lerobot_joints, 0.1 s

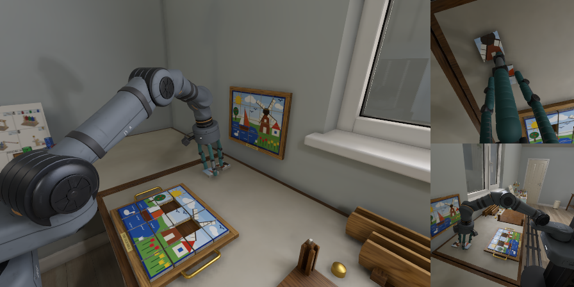R joints 7 -28 56 58 -24 65 -17, 729 148 26, 20 -2 -98, 39 -91 10, 61. Torso joints 630. Base. Camera 218 -410 431, 63 68 -37, 73 -68 -1
{"j1.pos": 7.1, "j2.pos": -28.0, "j3.pos": 56.1, "j4.pos": 58.0, "j5.pos": -24.0, "j6.pos": 65.2, "j7.pos": -17.4, "grip.pos": 48, "t1.pos": 629.8, "forward.pos": 0.0, "left.pos": 0.0, "turn_left.pos": 0.0}

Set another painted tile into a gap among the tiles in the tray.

{"j1.pos": 7.0, "j2.pos": -27.9, "j3.pos": 55.5, "j4.pos": 58.0, "j5.pos": -24.2, "j6.pos": 65.9, "j7.pos": -17.7, "grip.pos": 44, "t1.pos": 629.9, "forward.pos": 0.0, "left.pos": 0.1, "turn_left.pos": 0.0}
